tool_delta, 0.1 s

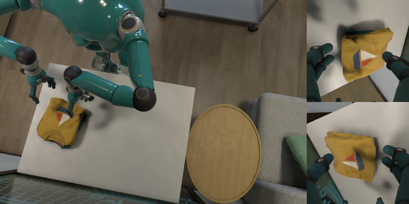R -533 1021 263, -9 90 -42, 35 43 83, 90, tips 0 -54 146, 12 53 147, -12 53 146. L -368 1024 197, -21 91 -36, -35 -42 -84, 89, tips 0 54 146, 12 -52 147, -12 -52 147. Base. Camera 1179, -1 98 21, 100 1 0

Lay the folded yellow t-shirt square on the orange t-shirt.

R507474483492502500501t500500500i500499500m500499500 L508523484508502499501t500500500i500500500m500501500 B500500500
